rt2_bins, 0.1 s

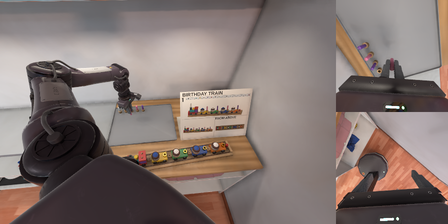R 263 -360 273, 0 0 -100, 0 -100 0, 110. L 361 620 100, 0 1 -100, -92 -38 0, 11. Base. Head 42 48. Camera 111 55 721, 49 45 -74, 67 -74 0

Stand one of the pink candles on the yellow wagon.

0 128 128 128 128 128 128 0 125 105 128 128 128 128 238 128 128 128 128 128
